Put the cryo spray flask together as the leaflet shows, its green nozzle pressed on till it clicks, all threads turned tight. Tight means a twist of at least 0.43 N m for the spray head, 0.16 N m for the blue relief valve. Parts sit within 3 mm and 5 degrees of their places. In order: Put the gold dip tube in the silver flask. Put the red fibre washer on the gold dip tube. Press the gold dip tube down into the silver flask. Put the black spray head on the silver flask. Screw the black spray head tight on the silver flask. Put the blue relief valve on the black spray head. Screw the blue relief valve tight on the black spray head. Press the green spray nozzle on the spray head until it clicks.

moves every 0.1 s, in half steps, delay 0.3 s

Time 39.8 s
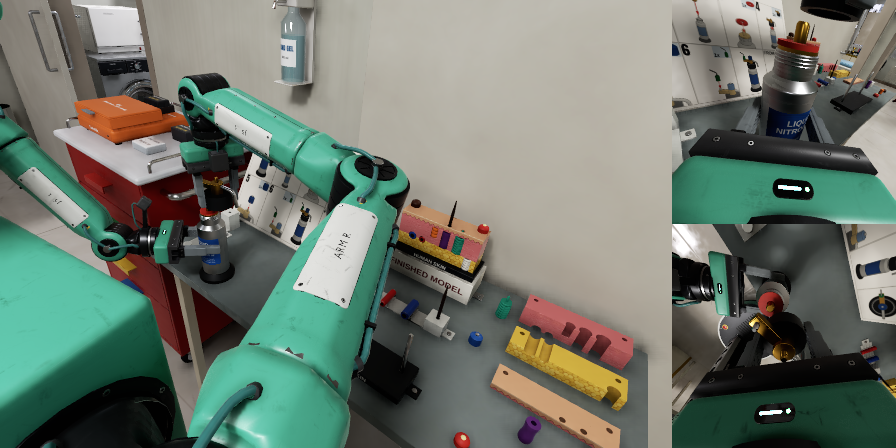C532 R445594417501600499584500555057e514556358 L442623423597508523523501403061e331545410

Re496494501
hold
hold
hold
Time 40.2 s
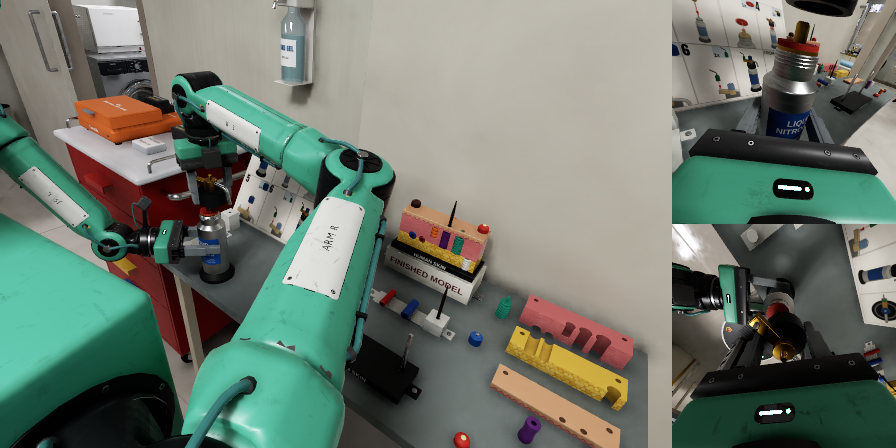C532 R441594420500600500584500554057e511554359 L442623423597508523523501403061e332545410

hold
hold
hold
R502496496
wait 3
R488510504
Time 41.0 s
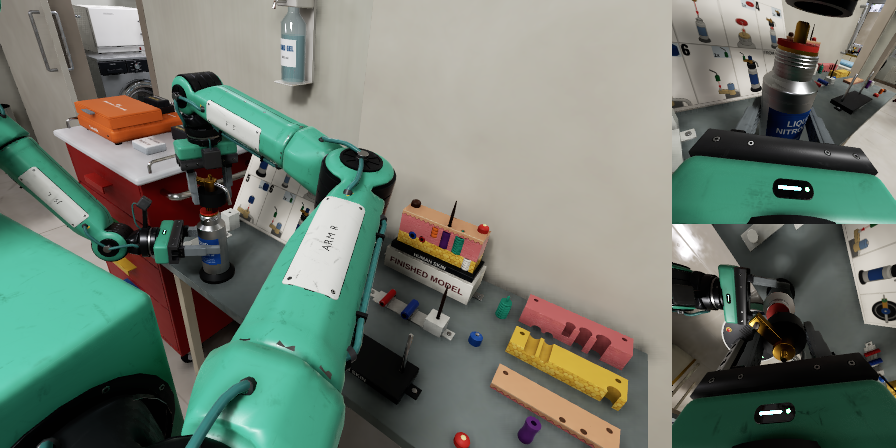C532 R441594419500600500584500554057e511554359 L442623423597508523523501403061e332545410

R480520510
R483526508
R494524502
R499522498
R500520497
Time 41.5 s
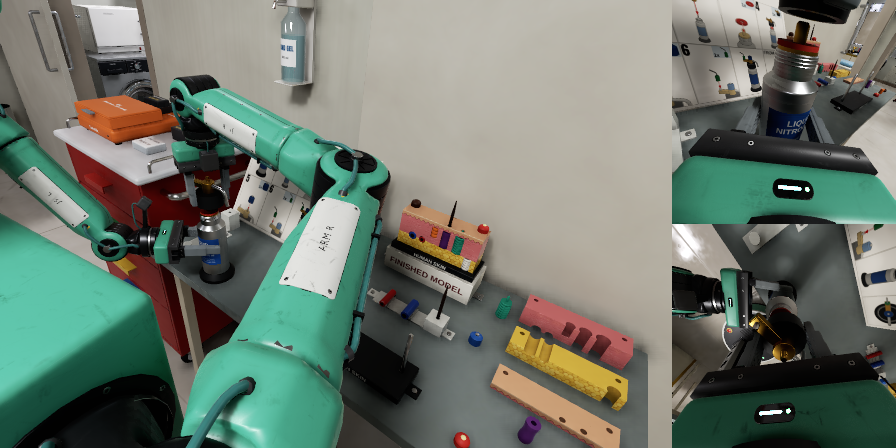C532 R439597421500600500584500554057e508556360 L442623423597508523523501403061e332545410

R500518497
R500514497
R500512497
R500510497
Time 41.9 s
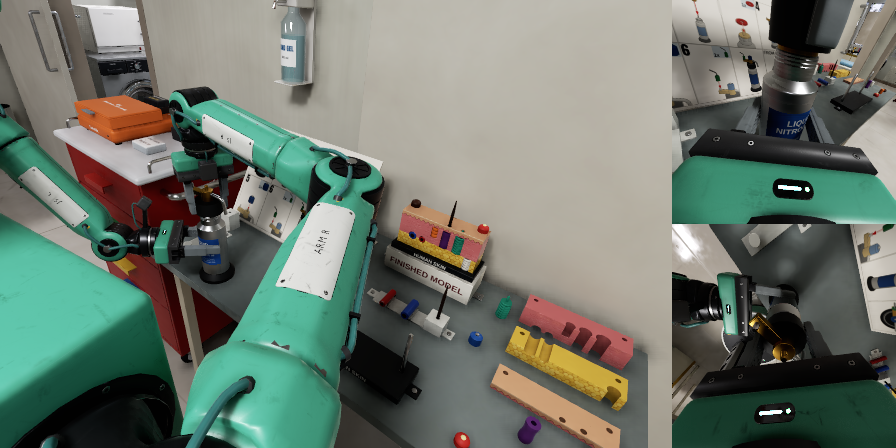C532 R438603421500600500584500554057e508558360 L442623423597508523523501403061e332545410

hold
hold
R503504498502546499500
R503504498502592499500
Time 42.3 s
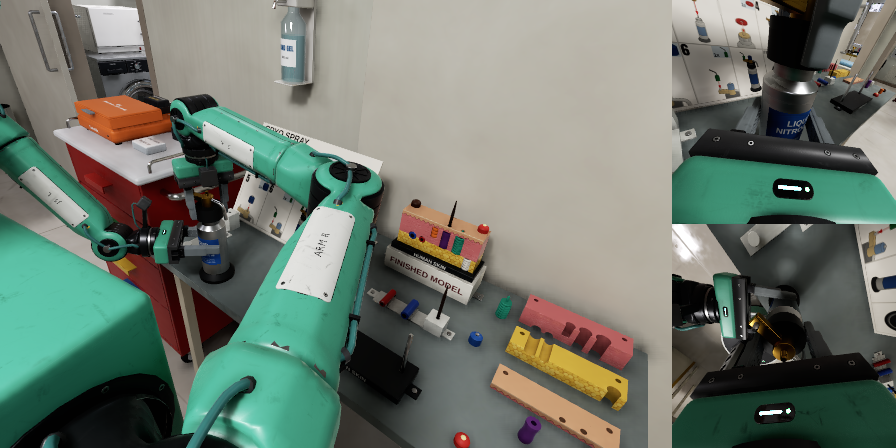C532 R438605421500600500584500554057e508560361 L442623423597508522522501403061e332545410

R503504498502610499500
R503504498500612500500
R502502499500614500500
R500502497500614500500
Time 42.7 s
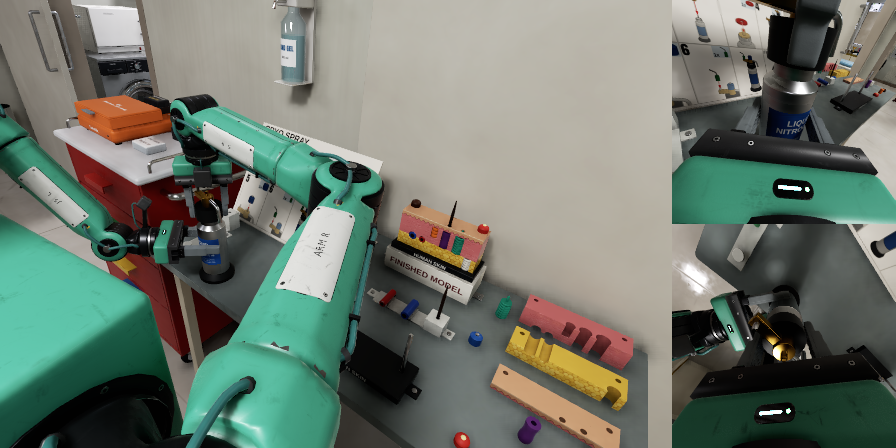C532 R438605421500600500599500514057e508559360 L442623423597508522522501403061e332545410

R500502497500612500500
R500500497500614500500
R500500497500614500500
R500500497500612500500
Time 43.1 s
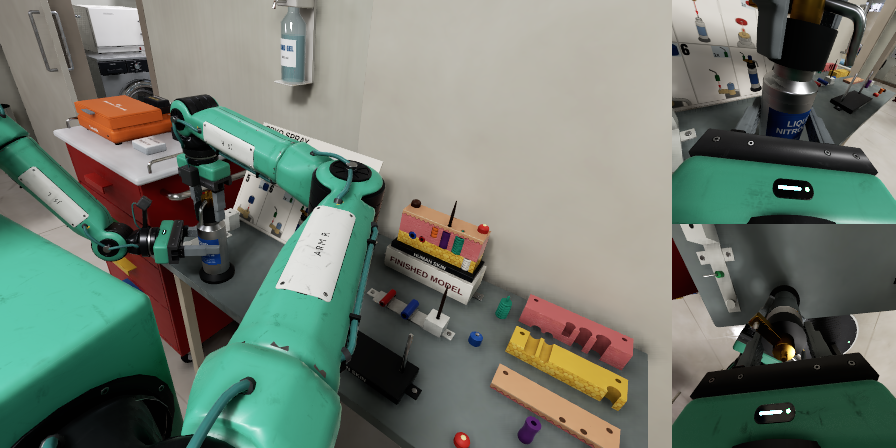C532 R438605421500600500571500429057e508559360 L442623423597508522522501403061e332545410

R502498499500610500500e496506501
R502498499500604500500
R500498497500568500500
hold
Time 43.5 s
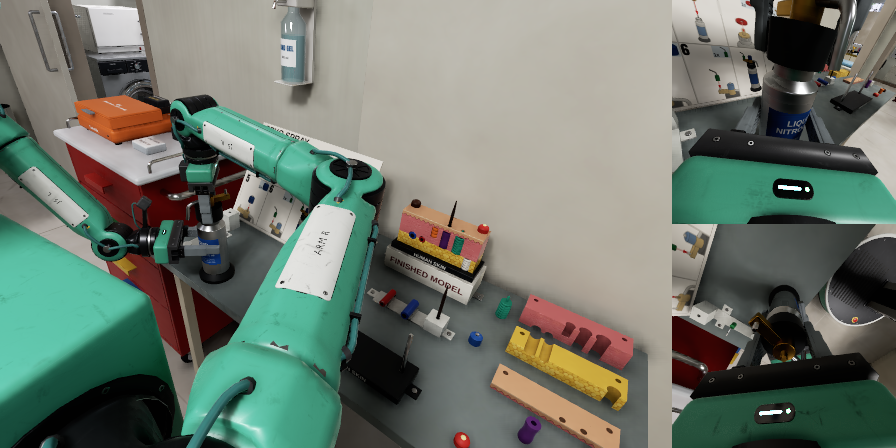C532 R438605421500600500506500400057e508558360 L442623423597508522522501403061e332545410

hold
hold
R502498499500500500540
R502498499500500500540
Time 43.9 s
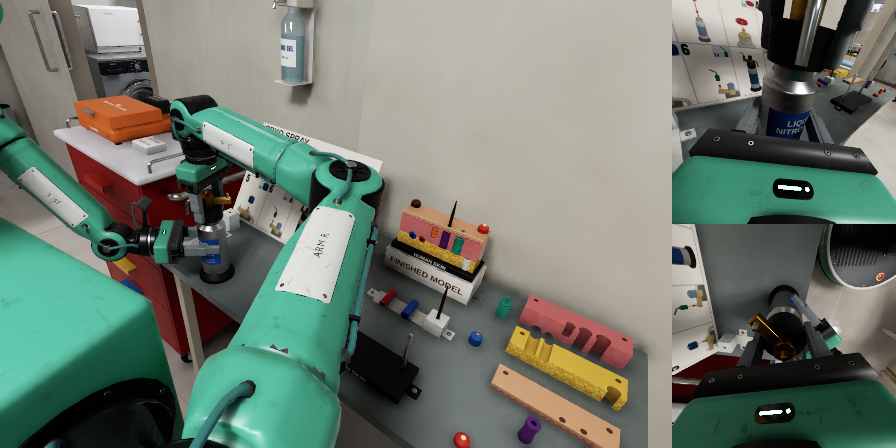C532 R438605421500600500467500406057e508559360 L442623423597508522523501403061e331545410

R500498497500500500540
R500498497500500500525
hold
hold
R500500497501476502500
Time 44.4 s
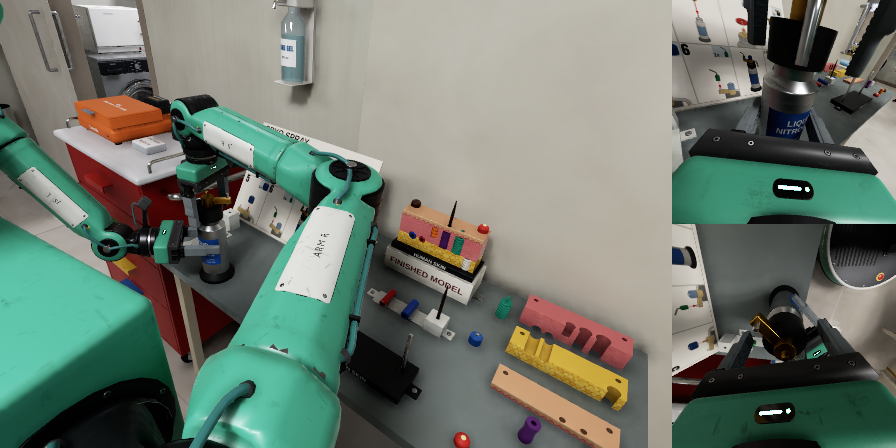C532 R438605421500600500467500406110e508559360 L442623423597508523523501403061e331545410

R500500497500432500500
R500498497500402500500
R500498497500392500500
R500498497502390499500
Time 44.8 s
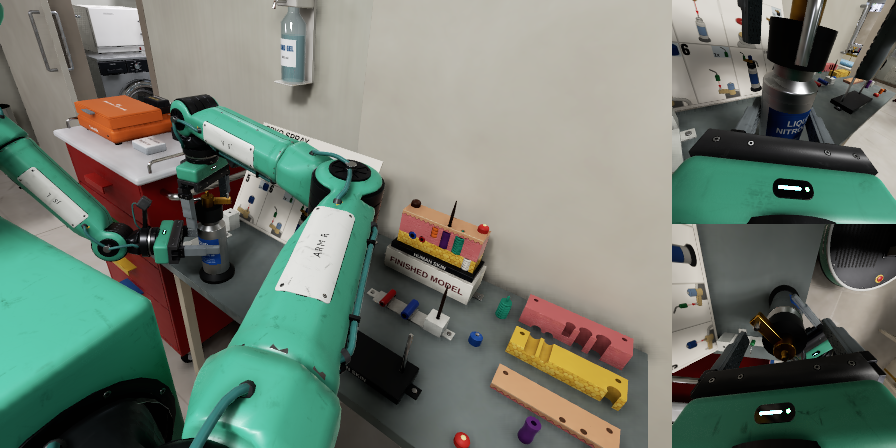C532 R438605421500600500473500404110e508559360 L442623423597508523523501403061e331545410

R500498497502390499500
R500498497500390500500
R502498499500390500500
R502498499500390500500
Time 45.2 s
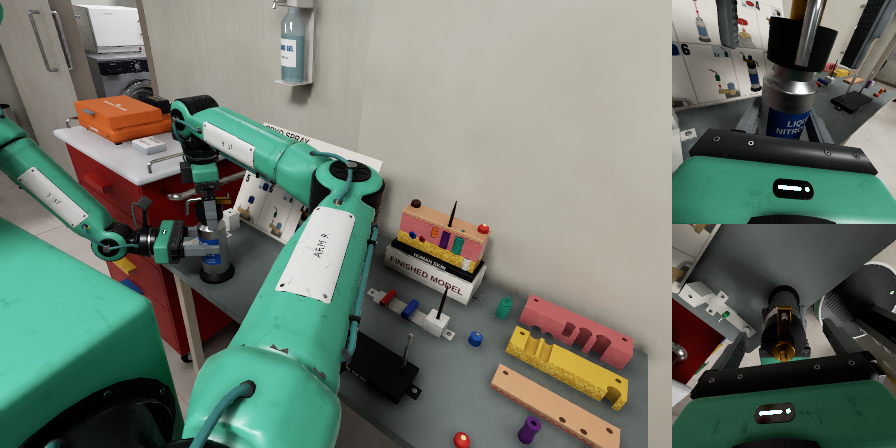C532 R438605421500600500547500412110e508559360 L442623423597508523523501403061e331545410

R500498497500390500500
R500498497500390500500
R500498497500390500500
R500500497500390500500
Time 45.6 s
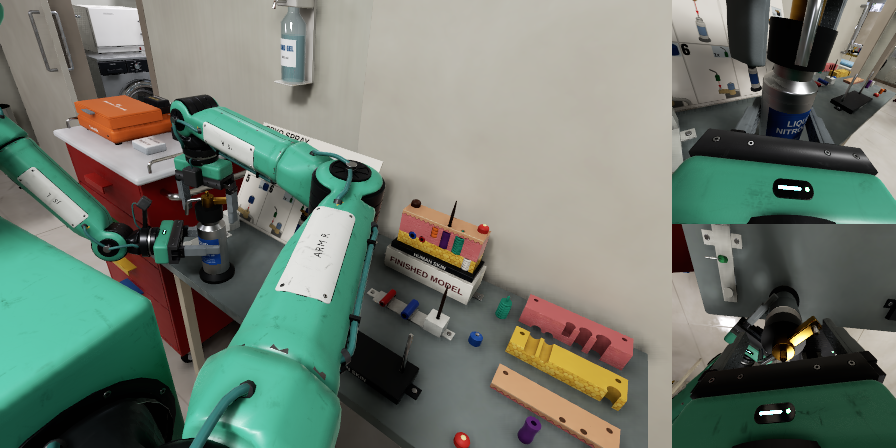C532 R438605421500600500596500474110e508559360 L442623423597508523523501403061e331545410

R500500497500390500500
R500498497500390500500
R500498497500390500500
R500498497500390500500
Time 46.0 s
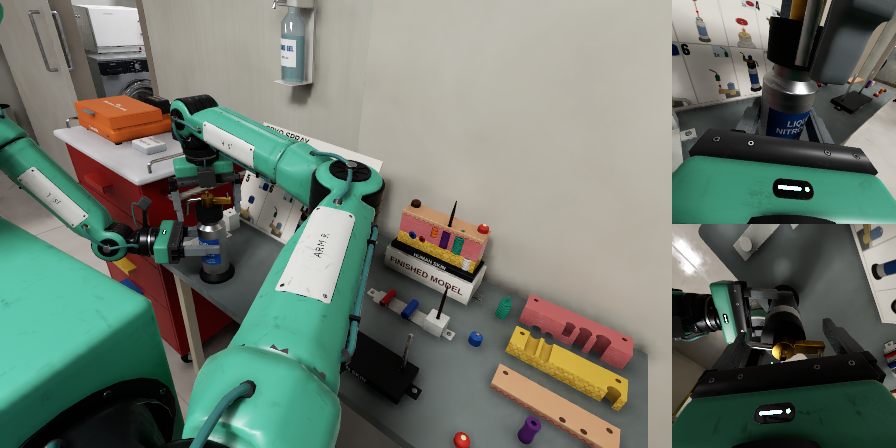C532 R438605421500600500585500552110e508559360 L442623423597508523523501403061e331545410

R502498499500390500500
R502498499500414500500
R500498497500458500500
hold
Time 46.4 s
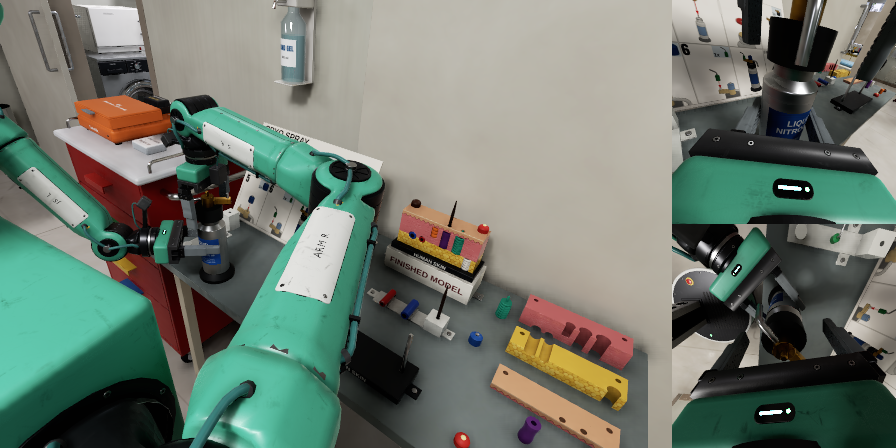C532 R438605421500600500521500598110e508559360 L442623423597508523523501403061e331545410

hold
R500498497501500502460
R500498497501500502460
R502498499500500500460
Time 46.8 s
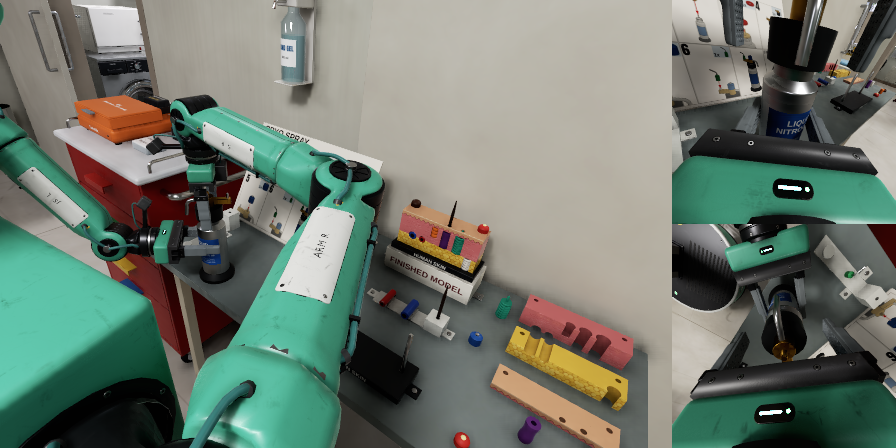C532 R438605421500600500482500598110e508559360 L442623423597508523523501403061e331545410

R502498499500500500460
R500498497500500500460
R500498497500500500490
R500498497500524500490
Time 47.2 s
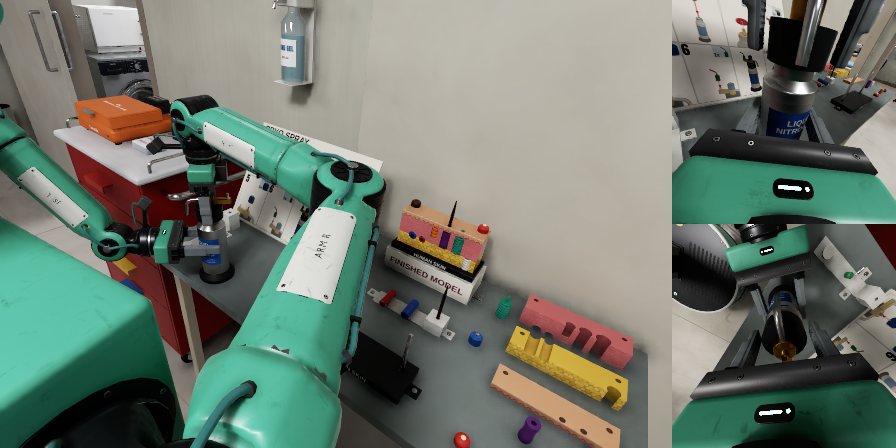C532 R438605421500600500482500598069e509559360 L442623423597508523523501403061e331545410

R500498497500568500490
R500498497500600500500e494506502
R500498497500608500500
R500500497500610500500
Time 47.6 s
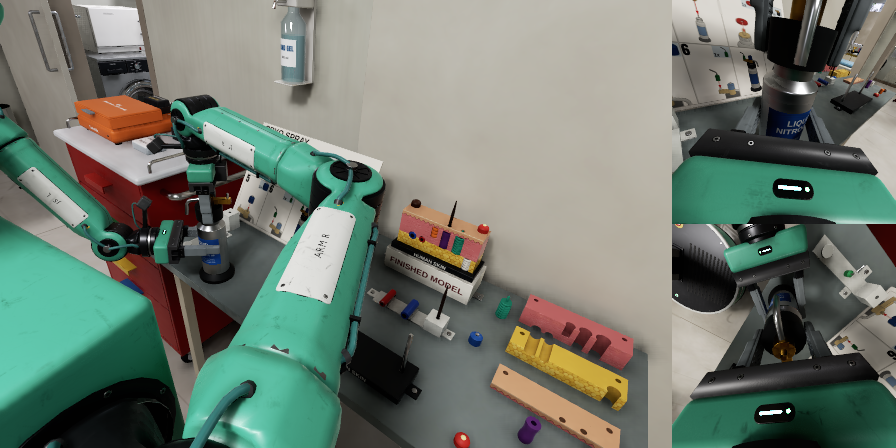C532 R438605421500600500488500599058e508559360 L442623423597508523523501403061e331545410

R500498497500610500500
R502500499500610500500
R502498499501610502500
R502500499501610502500e501508502
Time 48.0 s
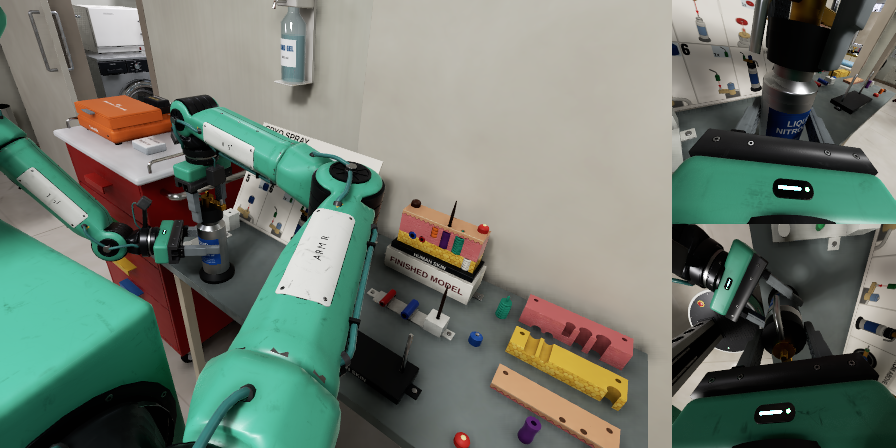C532 R438605421500600500561500580058e508559360 L442623423597508523523501403061e331545409

R502498499501610502500
R502498499501610502500
R502500499500610500500
R502498499500610500500
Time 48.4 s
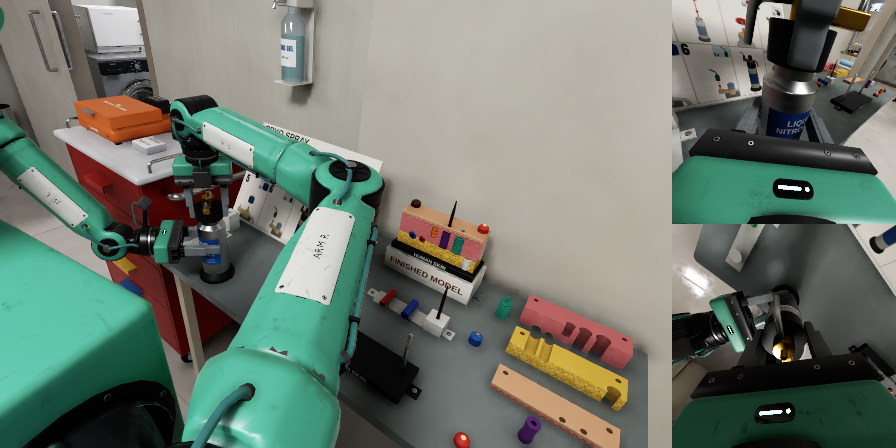C532 R438605421500600500599500511058e508559360 L442623423597508522522501403061e331545410

R502498499501612502500
R502498499501612502500
R502498499500610500500
R502498499502610499500
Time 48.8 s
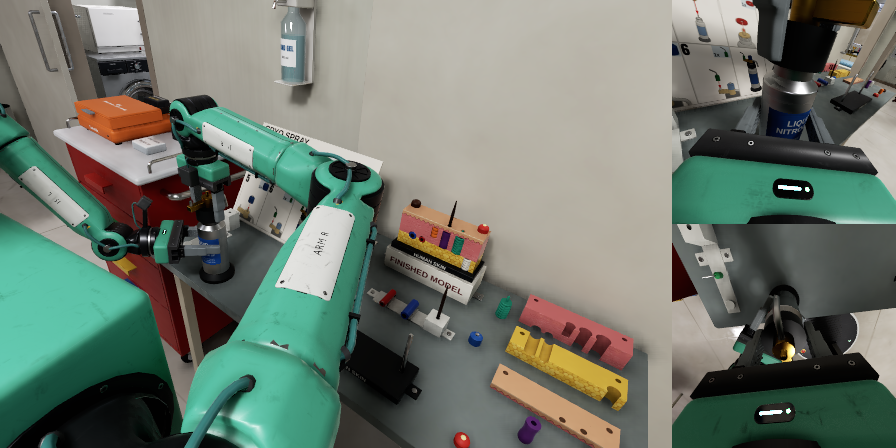C532 R438605421500600500576500436058e508559361 L442623423597508522522501403061e332545410

R503498498503610500500
R503498498503586500500
R503498498502544499500
hold
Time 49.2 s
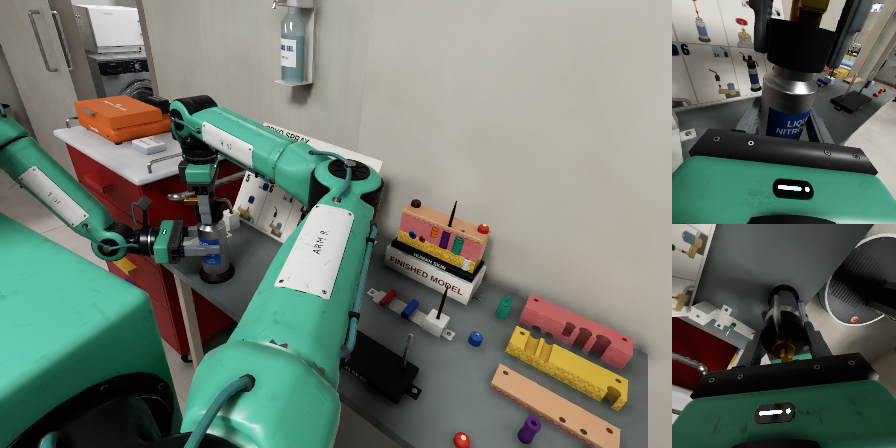C532 R438605421500600500505500400058e508559361 L442623423597508522522501403061e332545410

hold
hold
R503498498503500500540
R503498498503500500540
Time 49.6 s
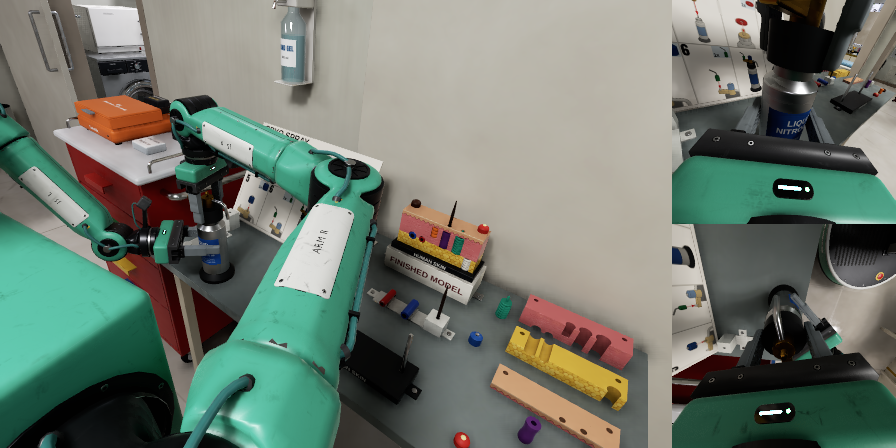C532 R438605421500600500466500406058e508558360 L442623423597508522522501403061e332545410

R503498498500498500540
R500498497500498500520
hold
R500498497
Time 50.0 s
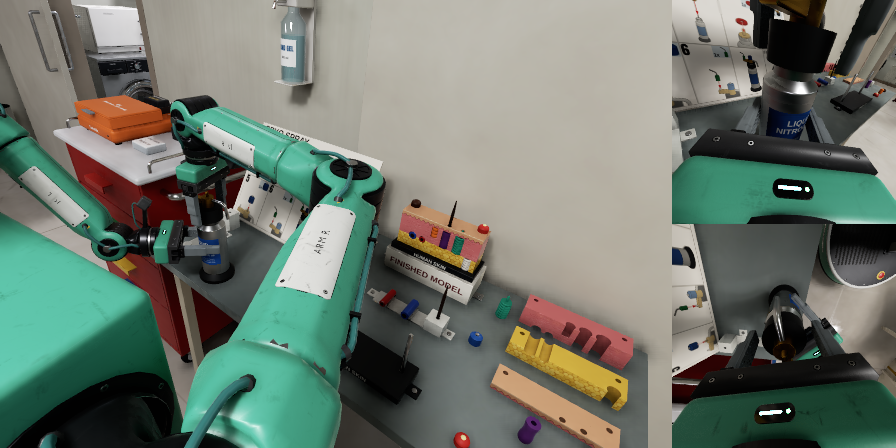C532 R438605421500600500466500406090e509558360 L442623423597508523523501403061e332545410

R502498499500476500500
R502498499500430500500e494508502
R500498497502398499500
R500498497502388499500
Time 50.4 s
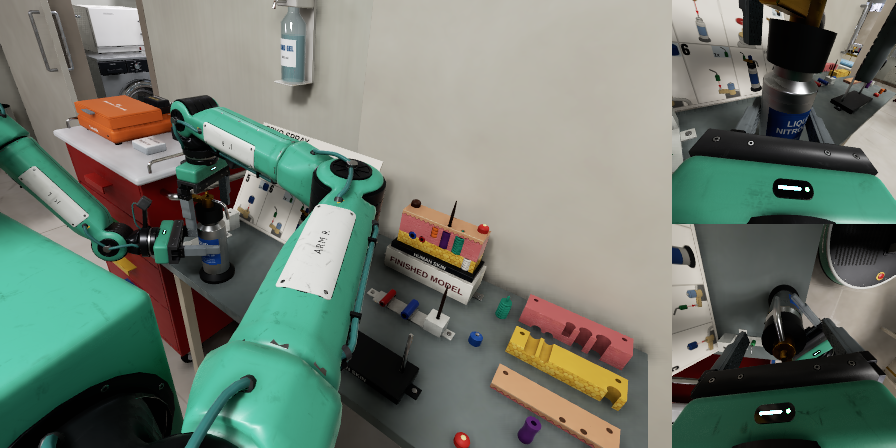C532 R438605421500600500467500406110e509558360 L442623423597508523523501403061e332545410

R500498497500386500500
R500500497500386500500
R500498497500386500500
R500498497500388500500
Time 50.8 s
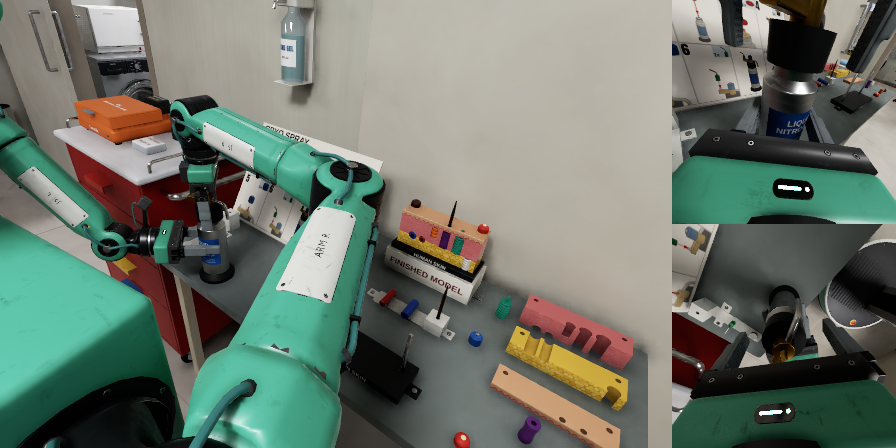C532 R438605421500600501530501405110e508559360 L442623423597508523523501403061e331545410

R500498497500388500500
R500498497502388499500
R500498497502386499500
R500498497500386500500
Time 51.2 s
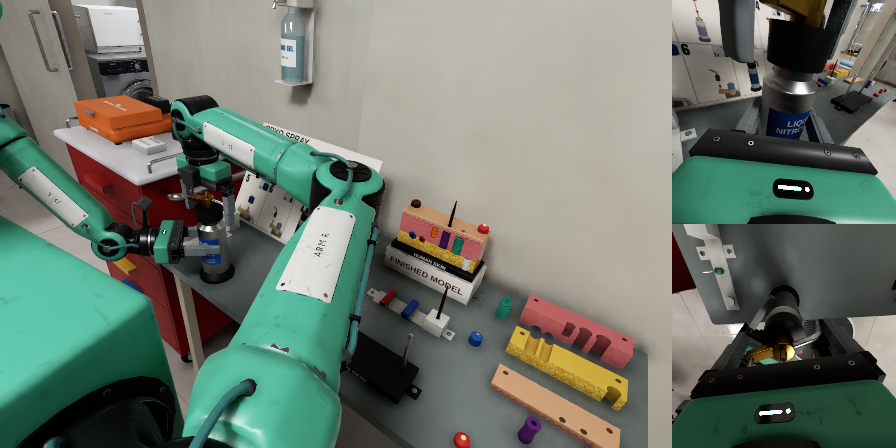C532 R438605421500600500591500458110e508559360 L442623423597508523523501403061e331545410

R502498499500388500500
R502498499500388500500
R500500497500388500500
R500498497500386500500
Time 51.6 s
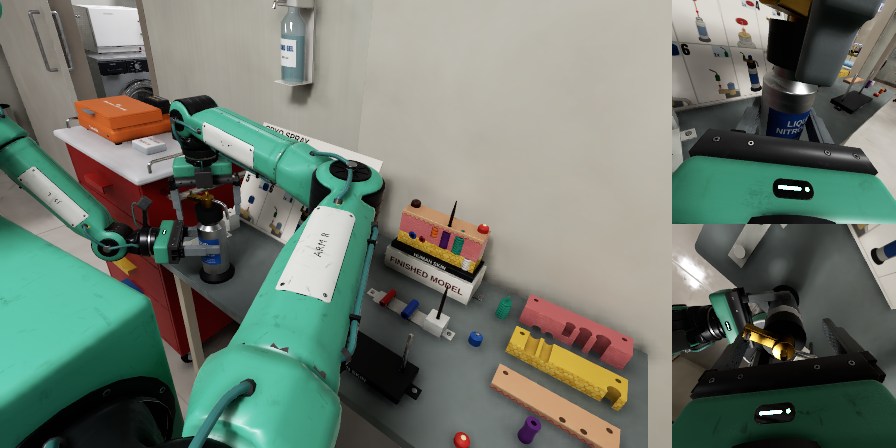C532 R438605421500600500592500540110e508559360 L442623423597508523523501403061e331545410

R500498497500386500500
R500498497500388500500
R500498497500386500500
R500498497500386500500
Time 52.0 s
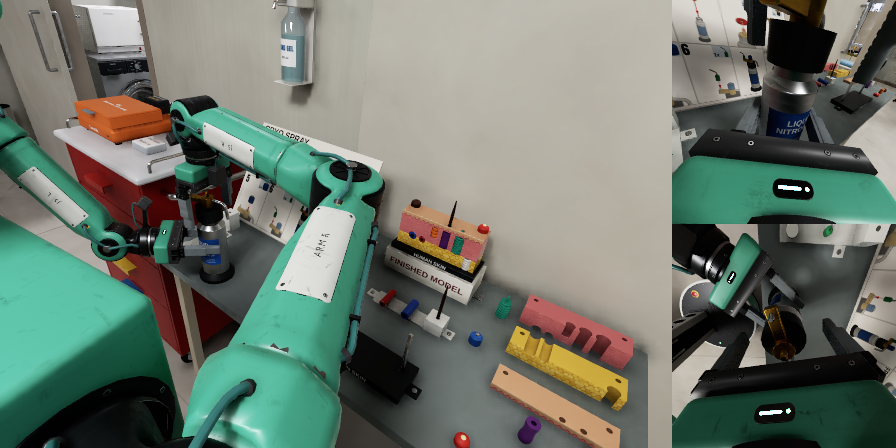C532 R438605421500600500532500595110e508559360 L442623423597508523523501403061e331545410

R502498499500388500500
R502498499500388500500
R500498497500386500500
R500498497500386500500
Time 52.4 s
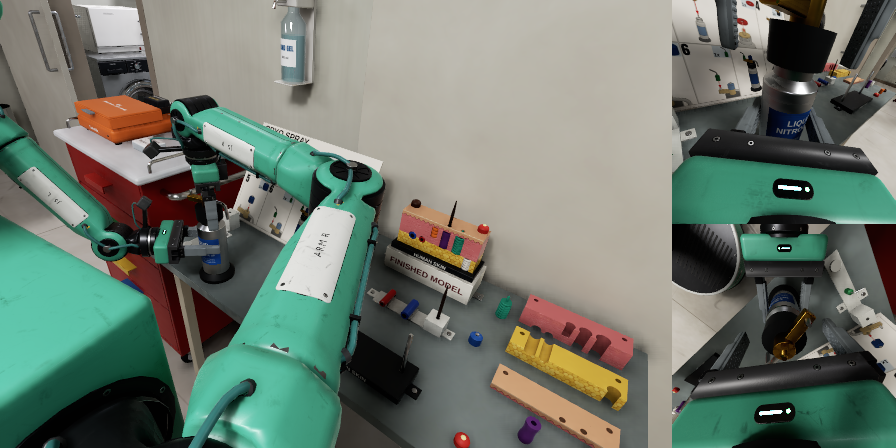C532 R438605421500600500451500587110e508559360 L442623423597508523523501403061e331545410

R500500497502388499500
R500500497502386499500e498510501
R500498497500412500500 Le501502502
R502498499500458500500
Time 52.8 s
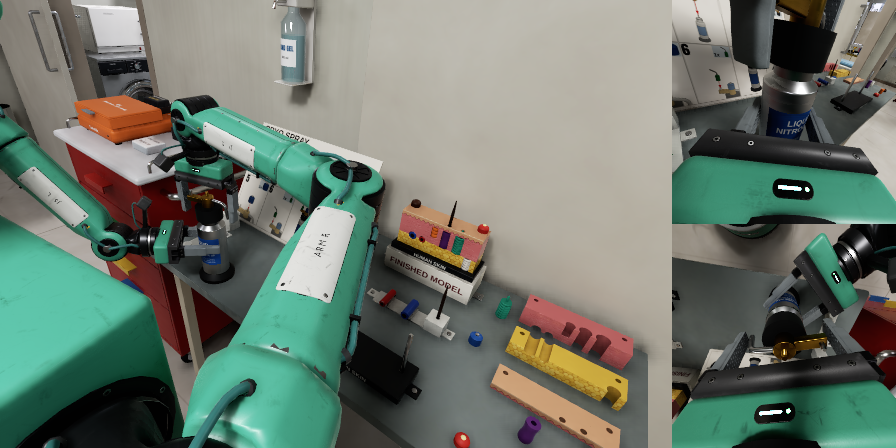C532 R438605421500600500402500522110e508559360 L442623423597508523523501403061e331545410

R500500497500488500500
R500496497
R500498497500500500460
R500498497500502500460
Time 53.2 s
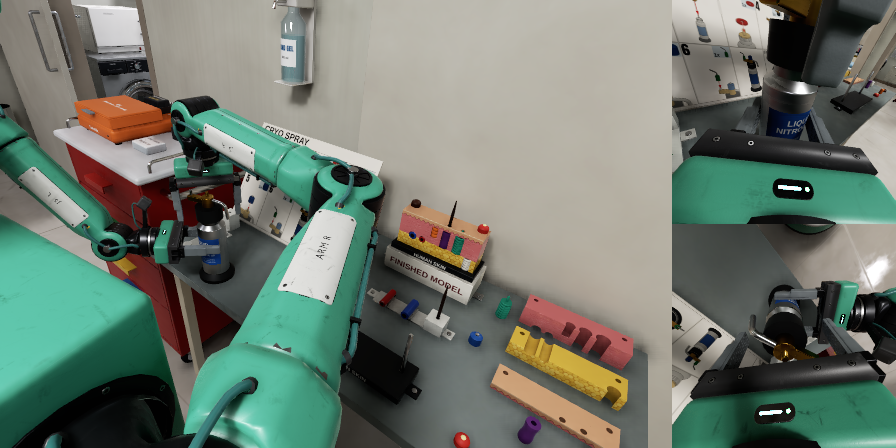C532 R438606421500600500407500462110e508561360 L442623423597508523523501403061e331545410

R500498497500502500460
R500498497500500500460
R502498499500500500460
R502498499500500500490
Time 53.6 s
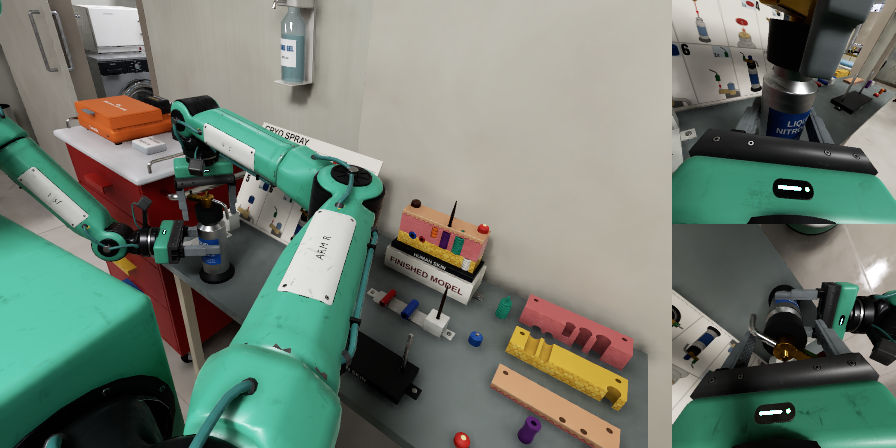C532 R438605421500600500408500462078e508561360 L442623423597508523523501403061e331545410

R502498499500500500490
R502498499502500499490
hold
hold
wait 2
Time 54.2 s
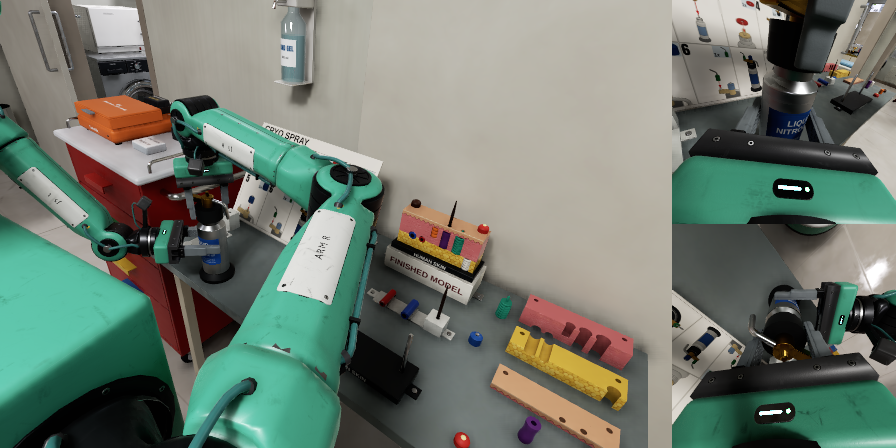C532 R438605421500600500408500462057e508561361 L442623423597508523523501403061e331545410

R502498499500546500500
R502498499500594500500
R500498497502612499500
R502498496502614499500
R503498498500614500500
R502498499500614500500
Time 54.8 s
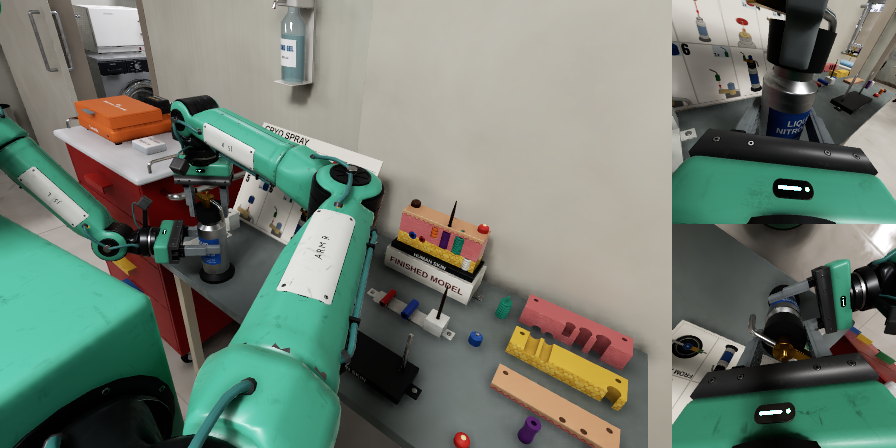C532 R438605421500600500400500504057e508560361 L442623423597508523523500403061e331545410

R502498499500614500500
R503498498500614500500
R503498498500614500500
R503498498500614500500
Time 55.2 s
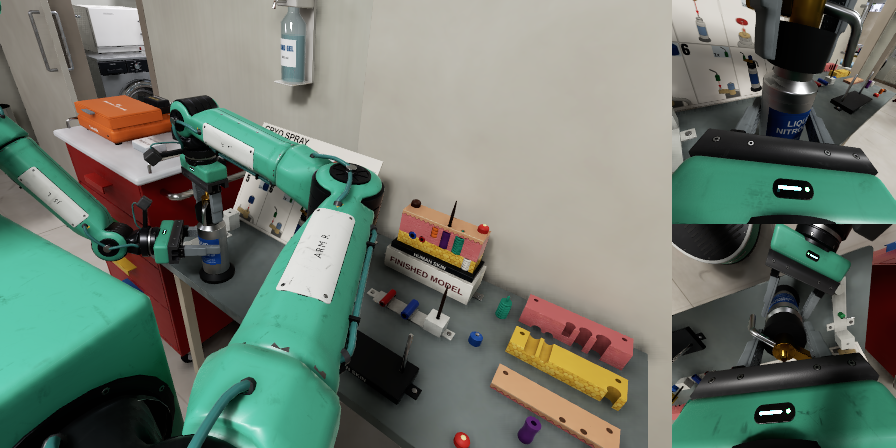C532 R438605421500600500436500577057e508560361 L442623423597508523523501403061e331545410

R503498498500612500500
R503498498500614500500
R502498496500614500500
R502498496500612500500
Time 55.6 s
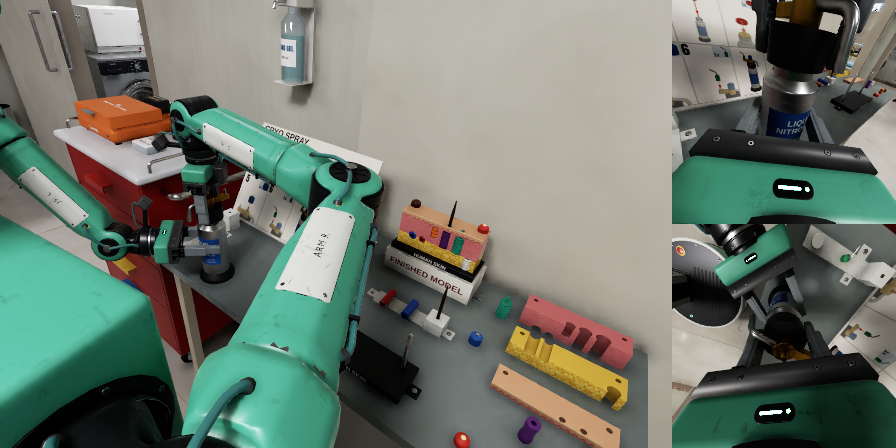C532 R438605421500600500515500599057e508560360 L442623423597508523523501403061e331545410

R502498496501612502500
R502498496501614502500e497506502
R502498496500614500500
R502498496500614500500
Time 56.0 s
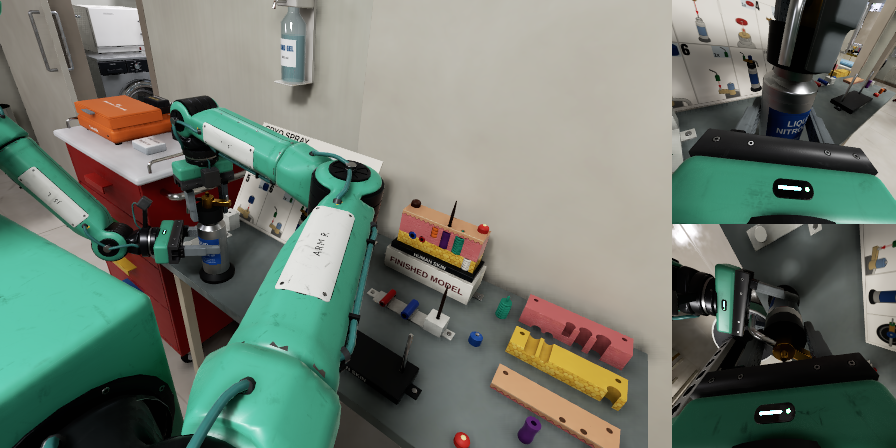C532 R438606421500600500583500555057e508559360 L442623423597508523523501403061e331545410

R502498496500614500500
R502498496500612500500
R502498496500612500500e500508500
R502498496500614500500
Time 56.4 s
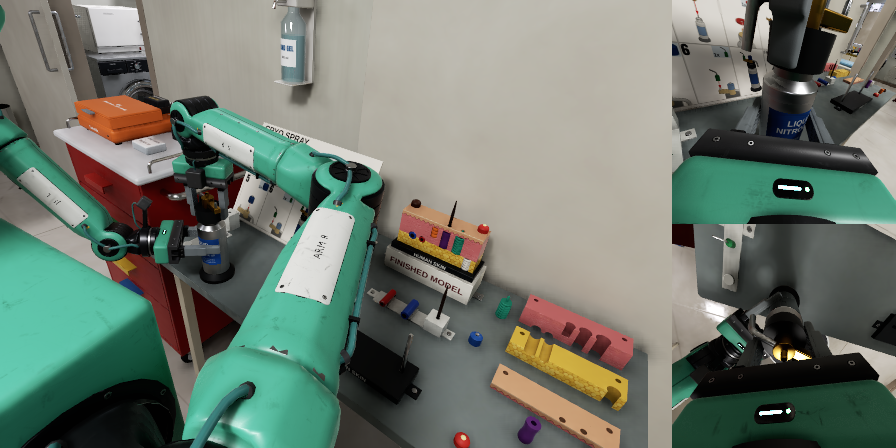C532 R438606421500600500597500475057e508559360 L442623423597508522522501403061e331545410

R500498497501614502500
R500498497501614502500
R500498497501614502500
R500498497501606502500
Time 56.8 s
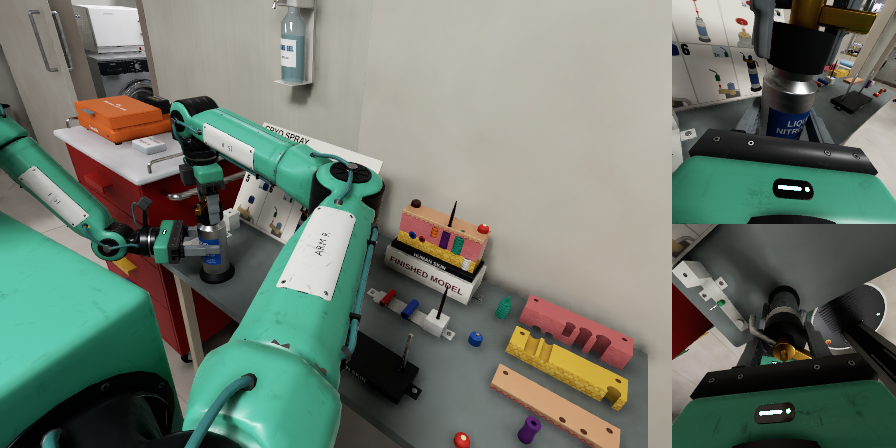C532 R438606421500600500546500411057e508560360 L442623423597508523523501403061e332545410

R500498497501566502500
R502498499501526502500
hold
hold
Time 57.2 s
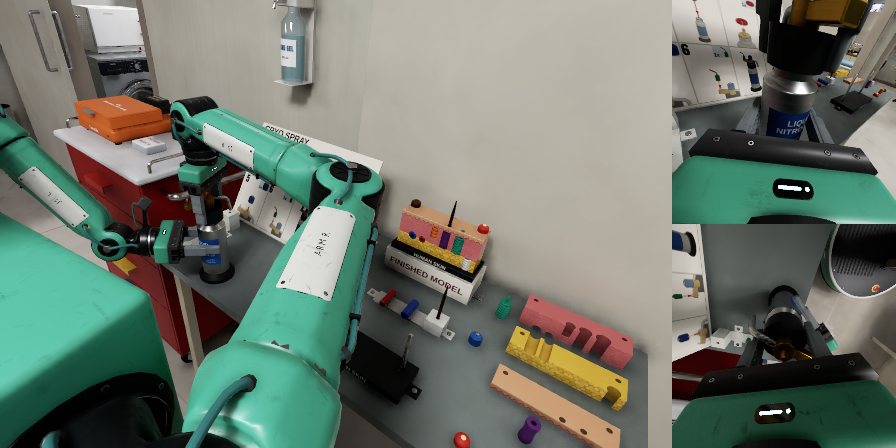C532 R438606421500600500471500404057e508559360 L442623423597508523523501403061e332545410

R502498499502500499540
R502498499502500499540
R500498497500500500540
R499498496500500500523
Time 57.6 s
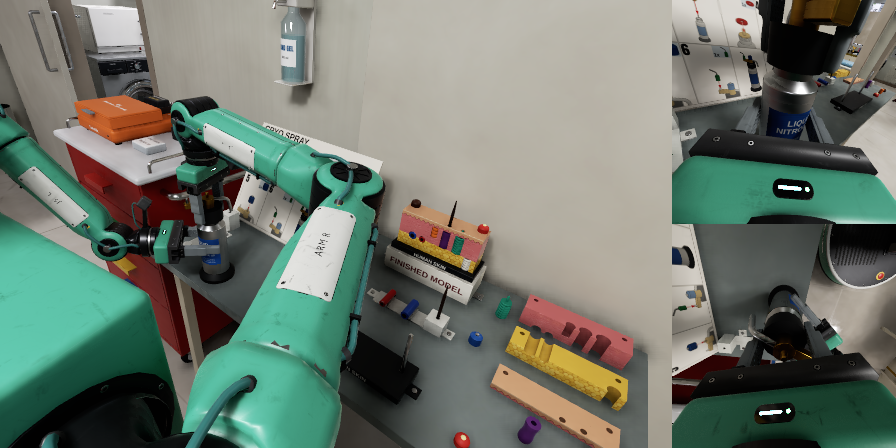C532 R438606421500600500466500406057e509560360 L442623423597508522523501403061e332545410

hold
R500498497
R502498499500492500500
R502498499500452500500
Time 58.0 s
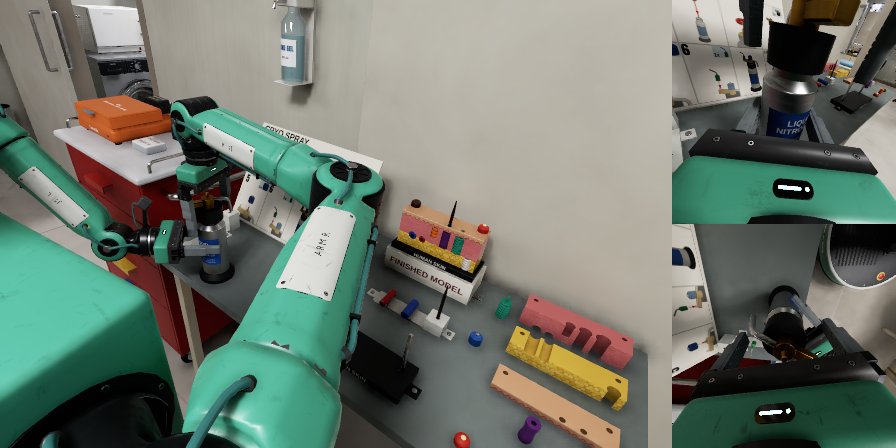C532 R438606421500600500466500406110e508559360 L442623423597508523523501403061e332545410

R500498497500412500500
R500498497500392500500
R500498497500388500500
R500498497500386500500
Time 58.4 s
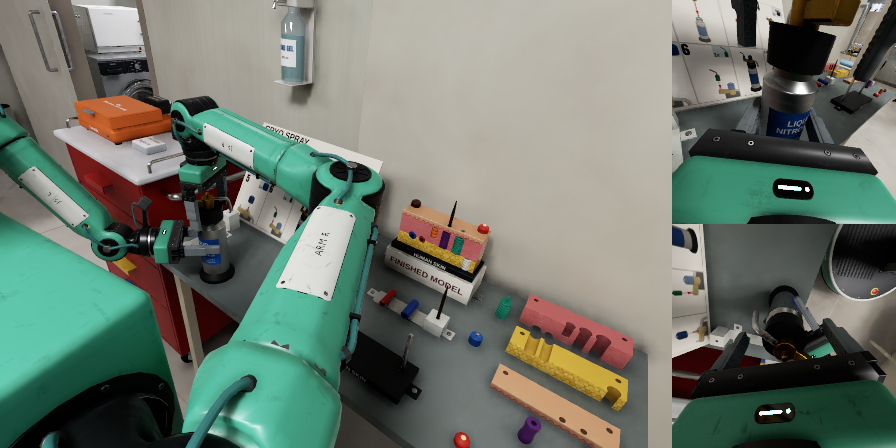C532 R438606421500600500499500400110e508559360 L442623423597508523523501403061e332545410

R500498497500386500500
R500498497500388500500
R500498497500388500500
R500498497500386500500
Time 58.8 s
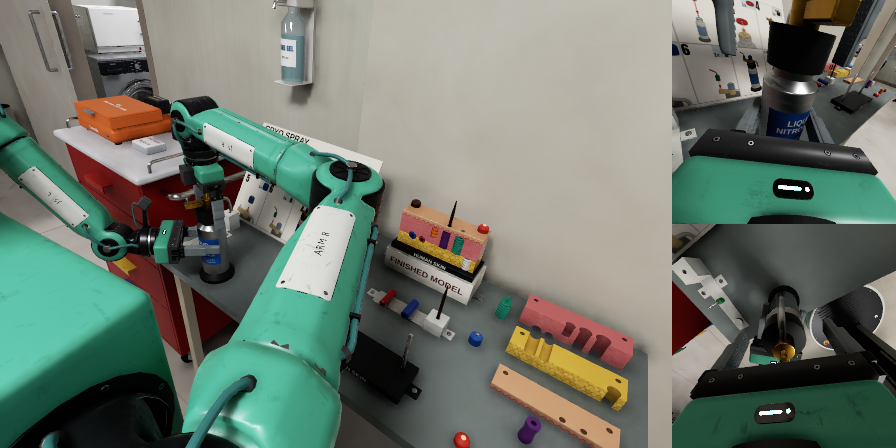C532 R438606421500600500566500425110e508559360 L442623423597508523523501403061e332545410

R500498497500386500500
R502498499501386502500e500512500
R502498499501386502500
R500498497500388500500
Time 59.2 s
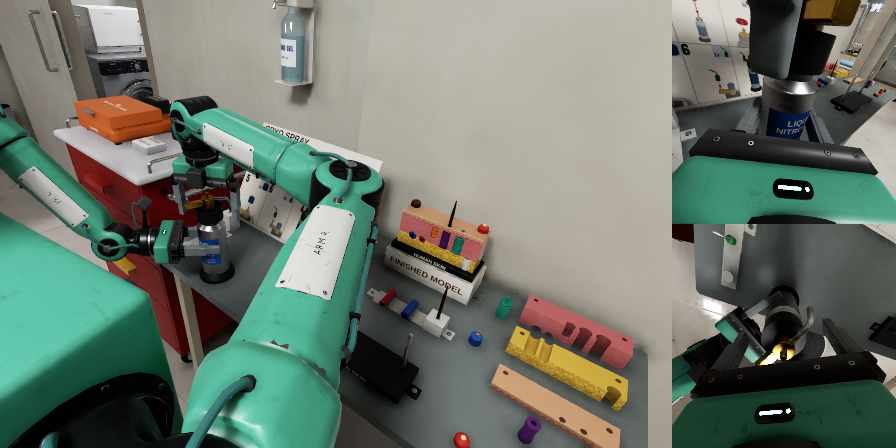C532 R438606421500600500600500499110e508559360 L442623423597508523523501403061e332545410

R500496497502388499500
R500498497502386499500
R500498497500388500500
R500500497500388500500
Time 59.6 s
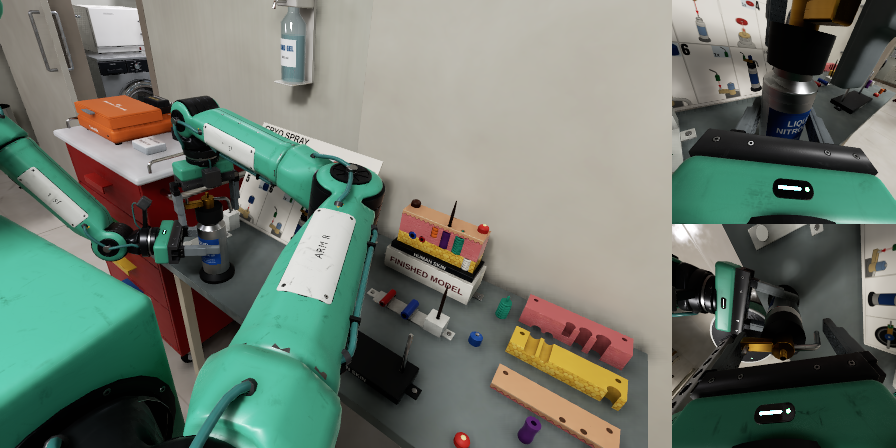C532 R438606421500600500568500573110e508560360 L442623423597508523523501403061e331545410

R500500497500386500500
R502498499500386500500
R502498499500388500500
R500498497500388500500
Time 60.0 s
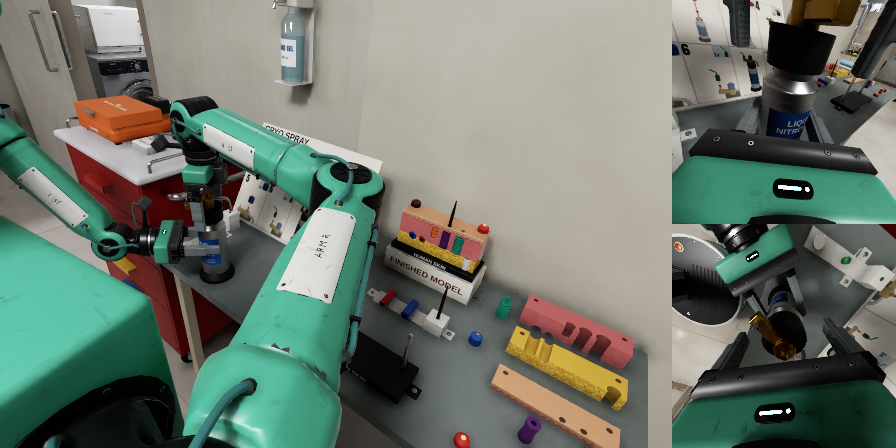C532 R438606421500600501491499600110e509560360 L442623423597508523523501403061e331545410

R500498497500394500500
R500498497500432500500
hold
hold
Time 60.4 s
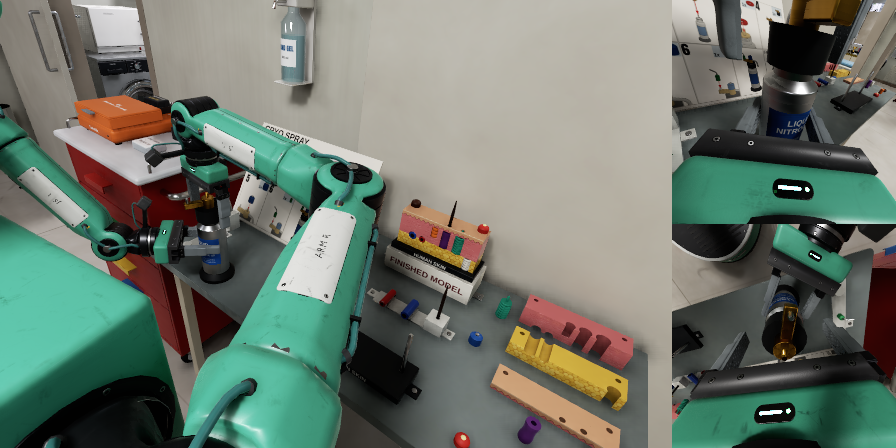C532 R438606421500600500420500560110e509560360 L442623423597508523523501403061e331545410

R500498497502500499460
R500498497502500499460
R502498499500500500460
R502498499500500500460
